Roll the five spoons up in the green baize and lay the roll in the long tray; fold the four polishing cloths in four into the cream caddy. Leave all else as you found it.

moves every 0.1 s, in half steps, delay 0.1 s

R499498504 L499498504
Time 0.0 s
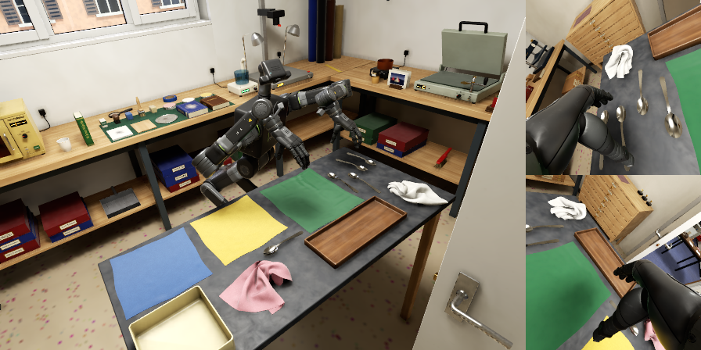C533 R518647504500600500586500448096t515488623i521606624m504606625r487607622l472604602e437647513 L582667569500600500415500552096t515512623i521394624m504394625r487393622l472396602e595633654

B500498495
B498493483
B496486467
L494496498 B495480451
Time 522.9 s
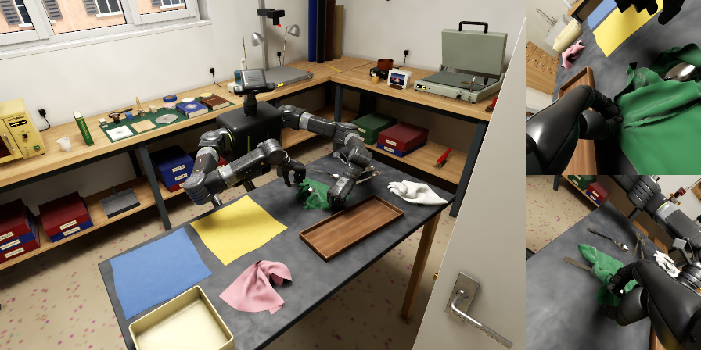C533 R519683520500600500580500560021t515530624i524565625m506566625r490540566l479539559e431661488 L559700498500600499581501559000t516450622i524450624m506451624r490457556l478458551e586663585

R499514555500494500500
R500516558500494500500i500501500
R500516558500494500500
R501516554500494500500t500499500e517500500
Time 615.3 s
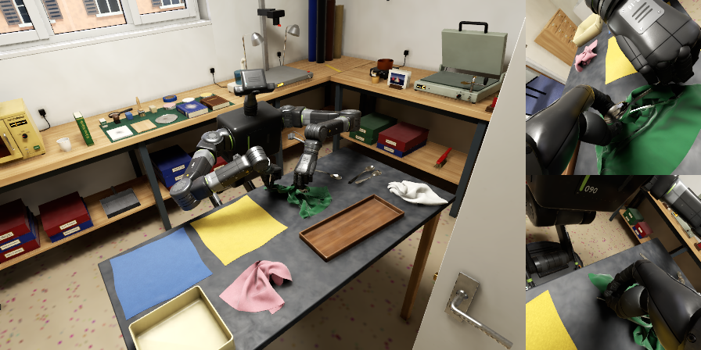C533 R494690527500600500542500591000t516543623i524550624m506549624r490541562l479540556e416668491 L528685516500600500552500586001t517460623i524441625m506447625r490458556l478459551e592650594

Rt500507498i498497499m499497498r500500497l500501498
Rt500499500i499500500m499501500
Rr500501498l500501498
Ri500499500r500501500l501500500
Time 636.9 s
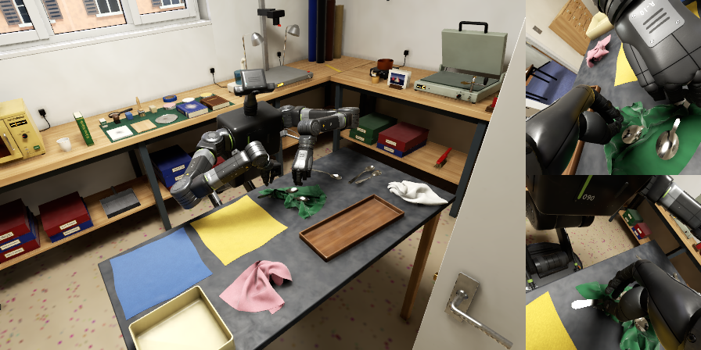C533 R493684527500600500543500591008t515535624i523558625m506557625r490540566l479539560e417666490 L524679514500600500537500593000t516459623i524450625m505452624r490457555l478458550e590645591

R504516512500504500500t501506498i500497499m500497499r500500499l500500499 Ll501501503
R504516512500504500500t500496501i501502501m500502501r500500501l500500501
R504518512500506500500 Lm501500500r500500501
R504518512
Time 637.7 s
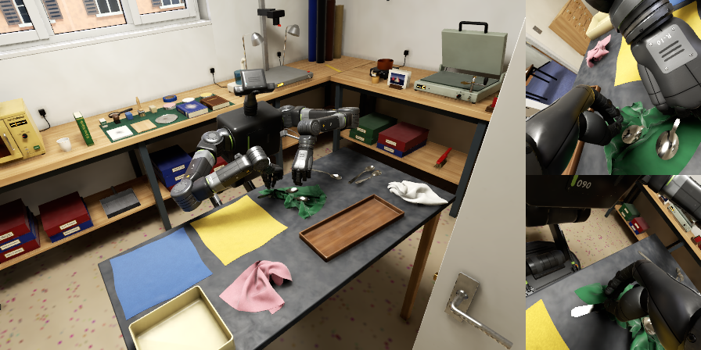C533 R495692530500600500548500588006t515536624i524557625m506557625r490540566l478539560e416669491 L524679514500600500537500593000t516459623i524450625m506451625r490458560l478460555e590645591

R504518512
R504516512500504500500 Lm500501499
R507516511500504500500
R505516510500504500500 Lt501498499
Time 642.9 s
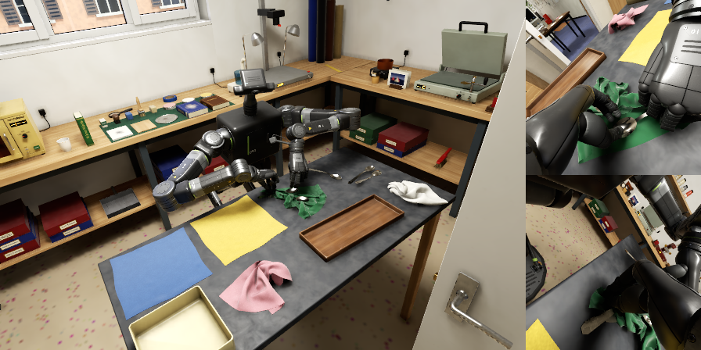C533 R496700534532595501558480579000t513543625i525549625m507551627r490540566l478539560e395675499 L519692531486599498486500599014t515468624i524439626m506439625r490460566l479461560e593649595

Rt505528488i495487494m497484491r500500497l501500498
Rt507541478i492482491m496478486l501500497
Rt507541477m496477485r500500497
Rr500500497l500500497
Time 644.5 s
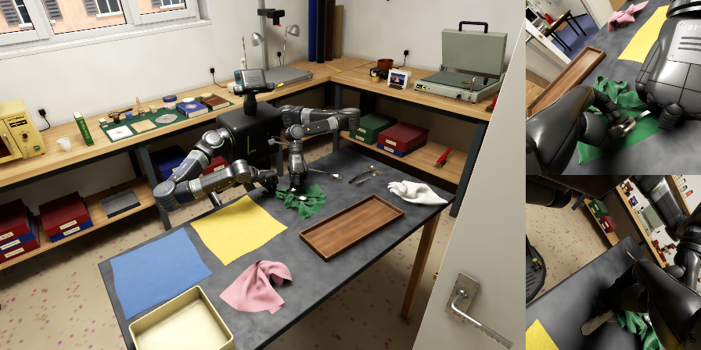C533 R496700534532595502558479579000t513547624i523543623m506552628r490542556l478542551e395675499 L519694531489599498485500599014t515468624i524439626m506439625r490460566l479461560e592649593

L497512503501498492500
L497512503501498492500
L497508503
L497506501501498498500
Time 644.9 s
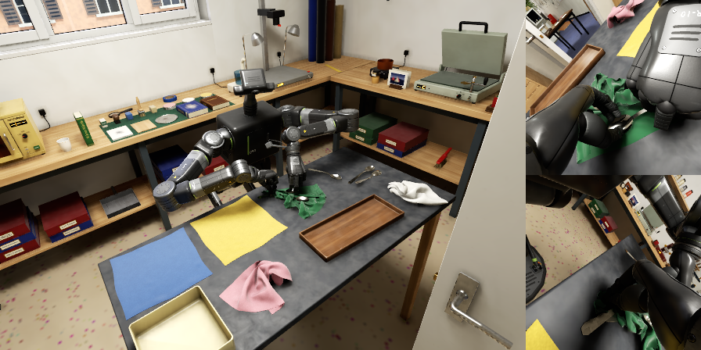C533 R496700534532595502558479579000t513547624i523543623m506552628r490543556l478542551e395675499 L518696531494600499483500599014t515468624i524439626m506439625r490460566l479461560e590649590

L499502502501498498500
hold
hold
hold
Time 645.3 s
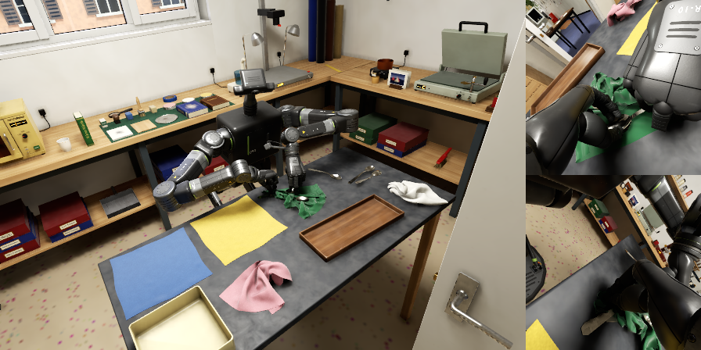C533 R496700534532595502558479579000t513547624i523543623m506552628r490543556l478542551e395675499 L518697531495600499482500598014t515468624i524439626m506439625r490460566l479461560e589649589

hold
hold
L501500503
L501502503
hold
L502502501
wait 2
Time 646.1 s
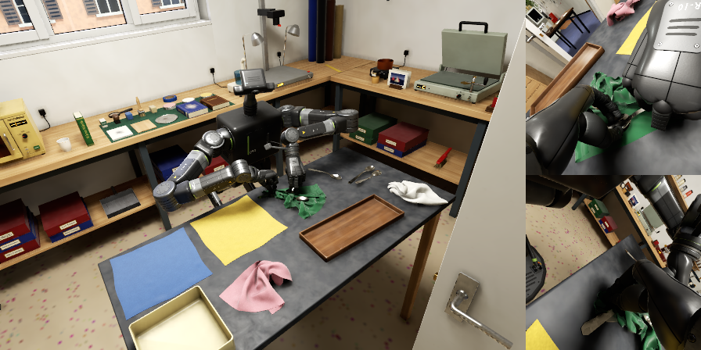C533 R496700534532595502558479579000t513547624i523543623m506552628r490543556l478542551e395675499 L518697531495600499482500598014t515468624i524439626m506439625r490460566l479461560e589649589

hold
L501500503
L505502504
L509502505
L516502508500498500500
L522502508
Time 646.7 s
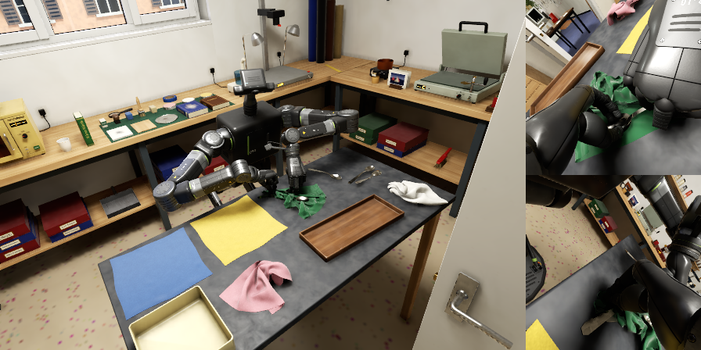C533 R496700534532595502558479579000t513547624i523543623m506552628r490543556l478542551e395675499 L519698532495600499482500598013t515467624i524439626m506439625r490460566l479461560e590650590

L526502510500496500500m500499500
L528502511
L530504511500496500500
L529504513t499502501i500499500m501498501
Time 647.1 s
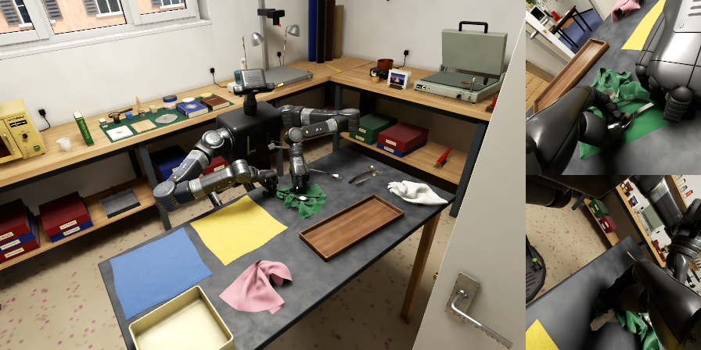C533 R496700534532595502558479579000t513547624i523543623m506552628r490543556l478542551e395675499 L524698533495600499480500598012t515467624i524439625m506440625r490460566l479461560e593650595

L529502513502496501500
L529502515
L529504515500496500500m500498501
L527504514500496500500t499502500
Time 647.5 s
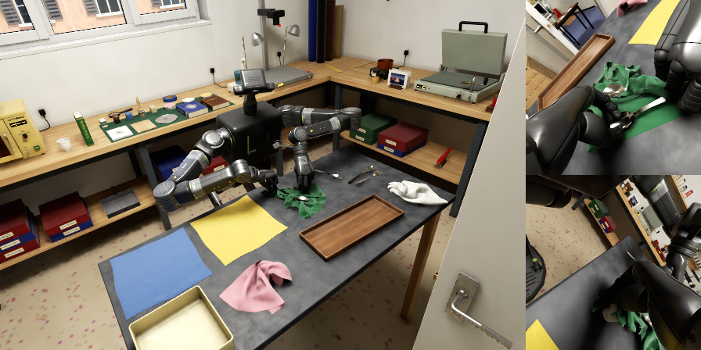C533 R496700534532595502558479579000t513547624i523543623m506552628r490543556l478542551e395675499 L529698535495600499478500598013t515467625i524439625m507439625r490460566l479461560e596651601

L523502513
L518500509500498500500
L512500507t500499500m500501500
L507500505
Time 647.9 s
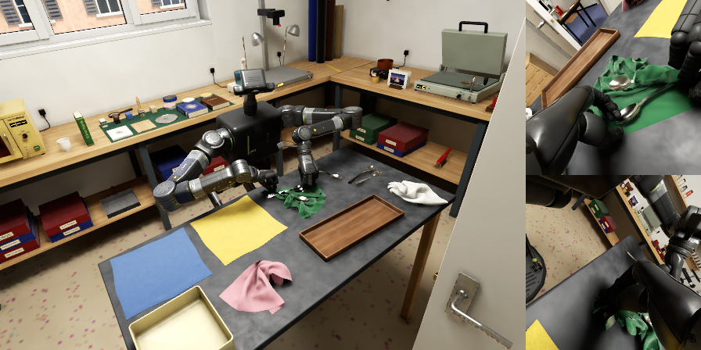C533 R496700534532595502558479579000t513547624i523543623m506552628r490543556l478542551e395675499 L533699537495600499476500597016t514469625i524438625m507438626r490460566l479461560e598652604

L503500503i500501500
hold
hold
hold
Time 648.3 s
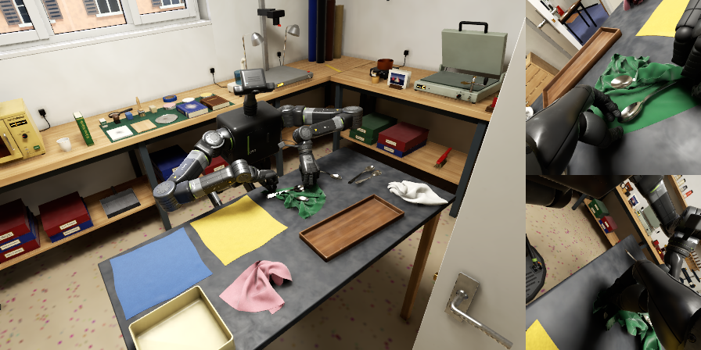C533 R496700534532595502558479579000t513547624i523543623m506552628r490543556l478542551e395675499 L534699537495600498476500597014t515468625i524439626m507439626r490460566l479461560e598652605

hold
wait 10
Li500499500
hold
hold
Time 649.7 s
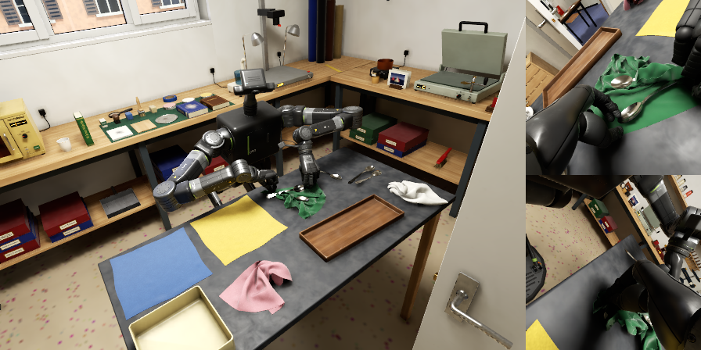C533 R496700534532595502558479579000t513547624i523543623m506552628r490543556l478542551e395675499 L534699537495600499476500597014t515468625i524439625m507439626r490460566l479461560e598652605

hold
hold
Li500501500
hold
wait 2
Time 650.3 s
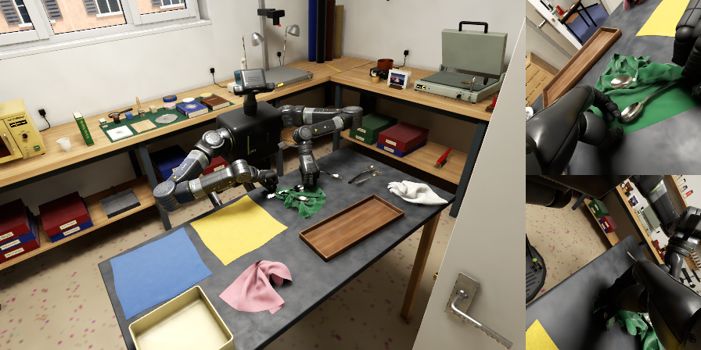C533 R496700534532595502558479579000t513547624i523543623m506552628r490543556l478542551e395675499 L534699537495600499476500597014t515468625i524439625m507439626r490460566l479461560e598652605

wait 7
Li500499500
hold
hold
hold
Li500501500
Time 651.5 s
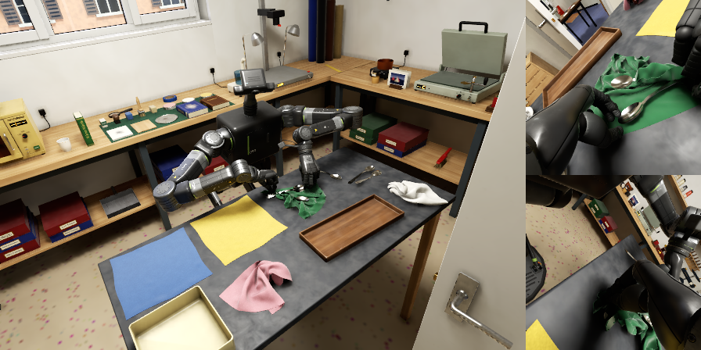C533 R496700534532595502558479579000t513547624i523543623m506552628r490543556l478542551e395675499 L534699537495600499476500597014t515468625i524438625m507439626r490460566l479461560e598652605

hold
hold
hold
hold
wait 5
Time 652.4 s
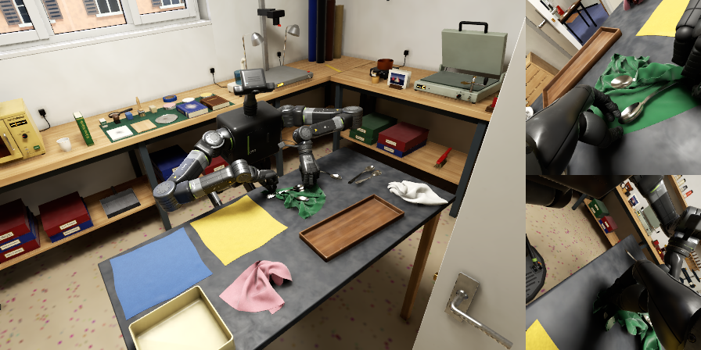C533 R496700534532595502558479579000t513547624i523543623m506552628r490543556l478542551e395675499 L534699537495600499476500597014t515468625i524439626m507439626r490460566l479461560e598652605

hold
hold
Li500499500
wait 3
Li500501500
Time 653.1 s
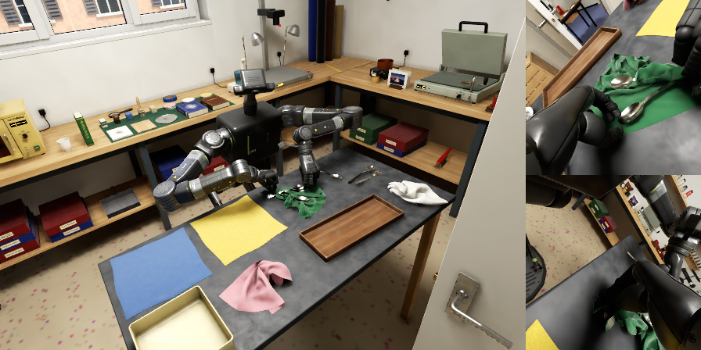C533 R496700534532595502558479579000t513547624i523543623m506552628r490543556l478542551e395675499 L534699537495600499476500597014t515468625i524438625m507439626r490460566l479461560e598652605

hold
hold
hold
hold
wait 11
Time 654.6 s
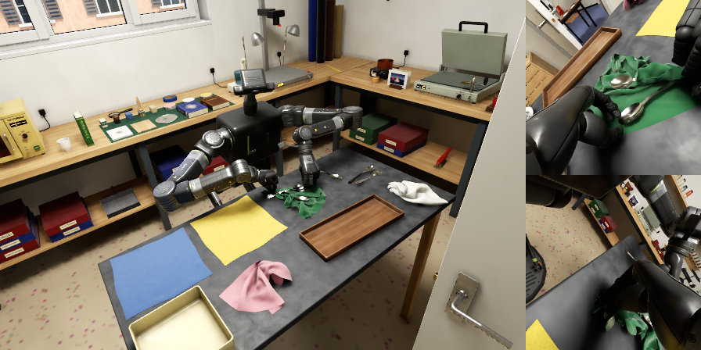C533 R496700534532595502558479579000t513547624i523543623m506552628r490543556l478542551e395675499 L534699537495600499476500597014t515468625i524439626m507439626r490460566l479461560e598652605

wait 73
L499494502i500499500
L497488501t500504500i500496500m500496500
L492482499499498502500
L487478495
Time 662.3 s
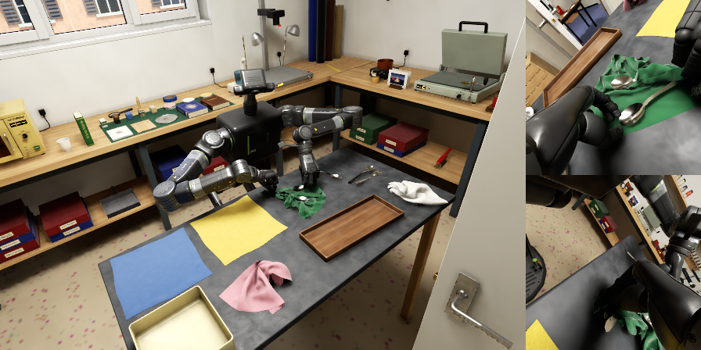C533 R496700534532595502558479579000t513547624i523543623m506552628r490543556l478542551e395675499 L533698537495600499476500597017t515469625i524437625m507437626r490460566l479461560e598651604

L478478492499498504500
L468482488500498504500
L459490484500496504500
L453496482499496504500
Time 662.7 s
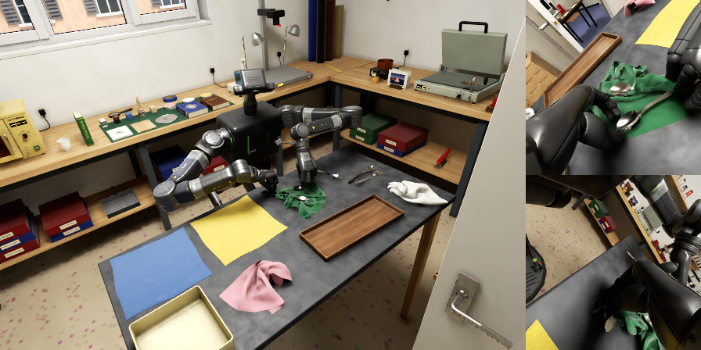C533 R496700534532595502558479579000t513547624i523543623m506552628r490543556l478542551e395675499 L529694536493600498475500597022t514472625i524435626m507435626r490460566l479461560e596650601

L453502482
L456504486499498502500
L466508489499498502500
L475512493e482504474
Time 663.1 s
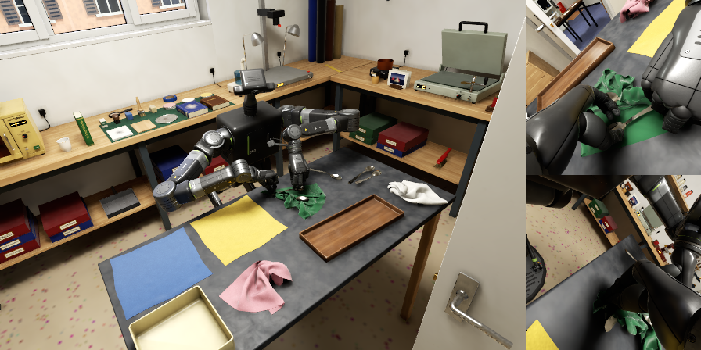C533 R496700534532595502558479579000t513547624i523543623m506552628r490543556l478542551e395675499 L520694532491600498473500596022t514472625i524435626m507435626r490460566l479461560e590650591

L485516494e490500486
L491514496e492504488
L496512500e498506495
L499510502
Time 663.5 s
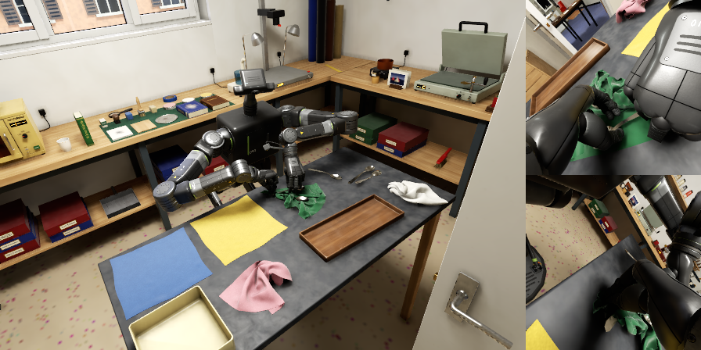C533 R496700534532595502558479579000t513547624i523543623m506552628r490543556l478542551e395675499 L516697531490599497472500596022t514472625i524435626m507435626r490460566l479461560e588650587

L501506503
hold
L501500503
hold
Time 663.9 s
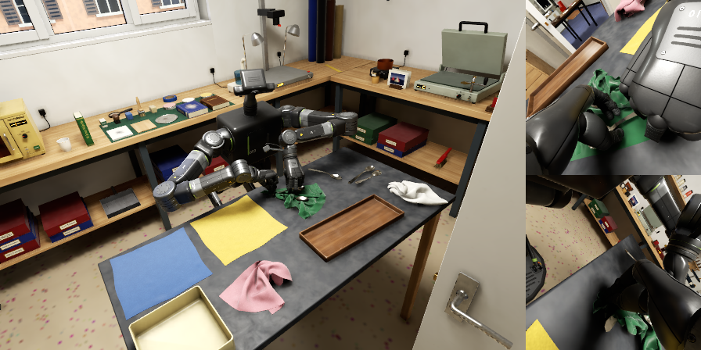C533 R496700534532595502558479579000t513547624i523543623m506552628r490543556l478542551e395675499 L516699531490599497472500596022t514472625i524435626m507435626r490460566l479461560e587651587

hold
L501500503t501493500i500506500m500506500
L501502503
Lt500493500i500506500m500506500
Lt500494500i500506500m500506500
Lt500495500i500506500m500506500
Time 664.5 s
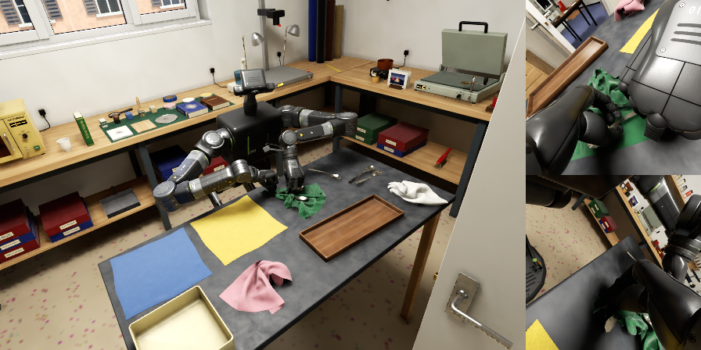C533 R496700534532595502558479579000t513547624i523543623m506552628r490543556l478542551e395675499 L516700531490599497472500596010t515466625i524441626m507440626r490460566l479461560e588652587

Lt500494500i500506500m500506500
Lt500499499i500507499m499501499
Lt500492498i499505499m499505498
Lt501483494i498509497m499509496r500500498l500500498
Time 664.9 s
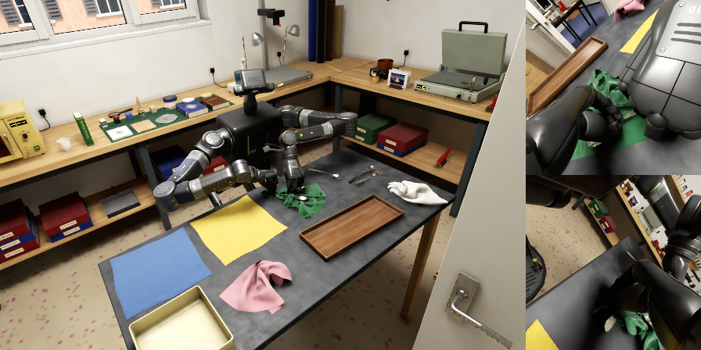C533 R496700534532595502558479579000t513547624i523543623m506552628r490543556l478542551e395675499 L516700531490599497472500596003t515463626i525446626m507445626r490460566l479461560e588652587

Lt503476491i497510496m499513495r500500497
Lt503478491i497510496m499511495l501500497
Li497509496r500500497
Lr500500497l501500498
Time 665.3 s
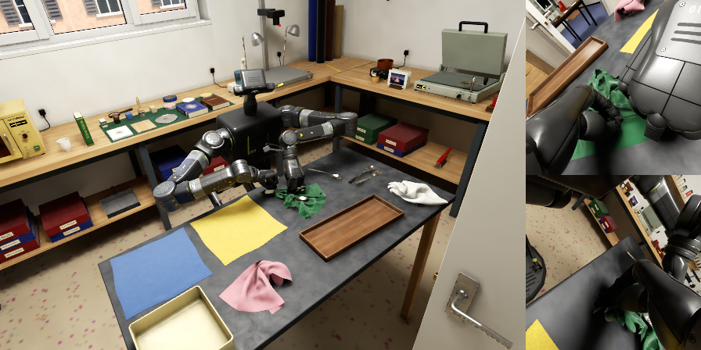C533 R496700534532595502558479579000t513547624i523543623m506552628r490543556l478542551e395675499 L516700531490599497472500596000t515455623i524449625m506450625r490460564l479461558e588652587

Ll500500498
Lt502486494i498508497m500507496r500500497l500500498
Lt501489495i499506497m500505497r500500497l500500498
Ll500500498
L501498503r500499497l500499498
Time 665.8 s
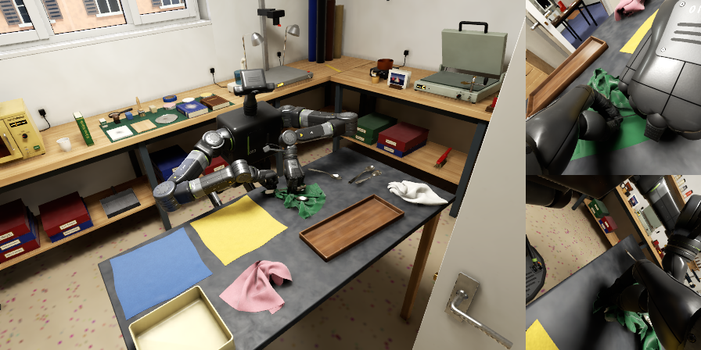C533 R496700534532595502558479579000t513547624i523543623m506552628r490543556l478542551e395675499 L516700531490599497472500596000t515455623i524449625m506450624r491461560l479460554e587652587

L505498504t501494498i498504499m500503499l500499498
L509498505500498500500
L514496508r499499499l500499499
L520494510l500499499
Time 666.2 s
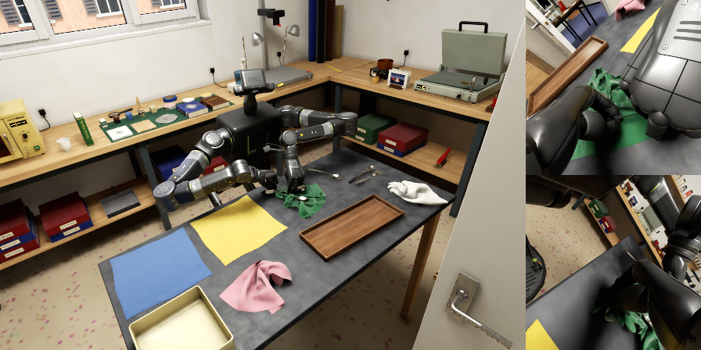C533 R496700534532595502558479579000t513548624i523543623m506552628r490543556l478542551e395675499 L517700531490599497472500596000t515456623i524449625m506449625r491460557l479459552e588652587

L524494511501498498500r499498499
L525494514
L527494514501498498500
L529492515501498498500r500499499
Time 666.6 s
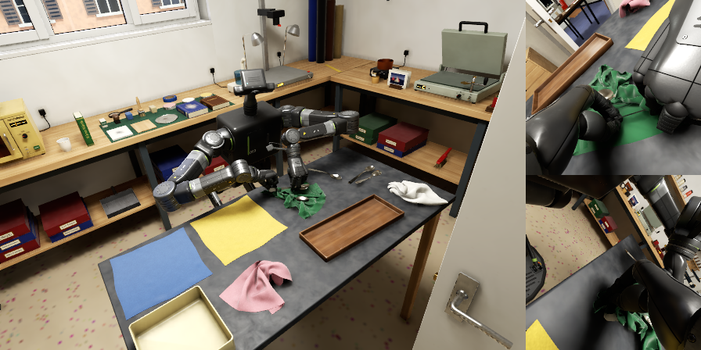C533 R496700534532595502558479579000t513548624i523543623m506552628r490543556l478542551e395675499 L521699533491600498470500596000t515456623i523449626m506449625r490458556l478458551e591651592

L532492516
L532494516501498498500
L532494518501496498500r500499500
L532494518
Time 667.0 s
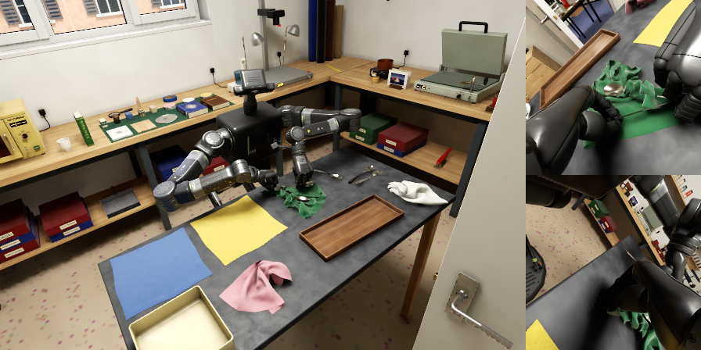C533 R496700534532595502558479579000t513548624i523543623m506552628r490543556l478542551e395675499 L527698535492600498469500595000t515456623i523449626m506449625r490457556l478458551e594651597

L533492519501498498500
L533494519501498498500e516492538
Rm497476485 L533494519501496498500i499505498
R499510502 L532494518501496498500m500503498
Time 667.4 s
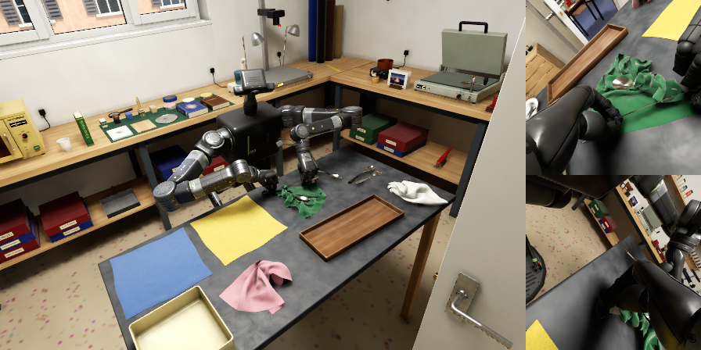C533 R496700534532595502558479579000t513548624i523543623m506552628r490543556l478542551e395675499 L533697539494600498468500595000t515456623i523449626m506449625r490457556l478458551e597650603

L529494515501498498500
L523494513t501491497m500504498
L518496509501498498500t501489496i498506497m500505497
L511496506t501487495i498507497m500506497
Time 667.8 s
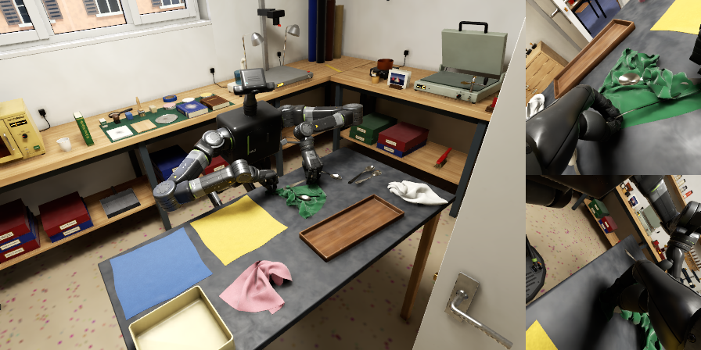C533 R496700534532595502557479579000t513549624i523543623m506552628r490543556l478542551e395675500 L539696542495600498466500594000t516456623i524448626m506449625r490457556l478458551e600650610

R499512502t507536479 Lt501486494i498509496m499507496
Lt501484493i498510496m499508496
L502498501t502482492i497511496m499509495
Li497510496
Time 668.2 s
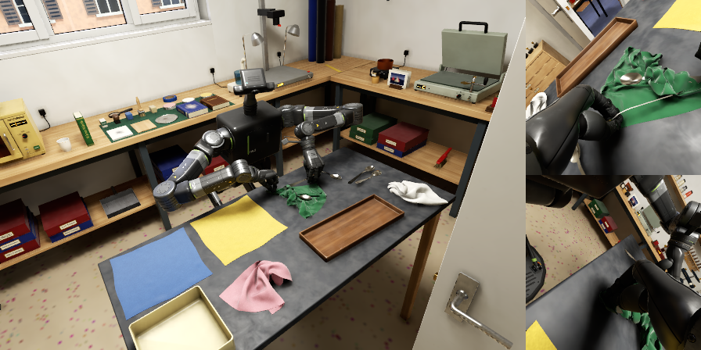C533 R496700534532595502557479579000t513549624i523543623m506552628r490543556l478542551e395675500 L540696542495600499465500594000t516455623i524449625m506449625r490457556l478458551e600650610

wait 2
L504498501
hold
L507498505
L511496506
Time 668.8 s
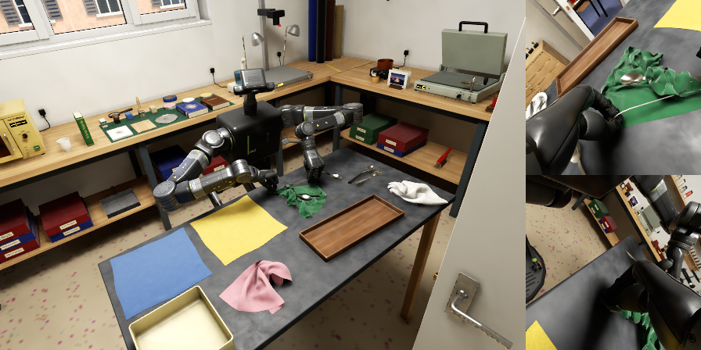C533 R496700534532595502557479579000t513549624i523543623m506552628r490543556l478542551e395675500 L540696542495600499465500594000t516455623i524449625m507449625r490457556l478458551e600650611

L515496506
L517496506
R497510501 L519496507
L519496507
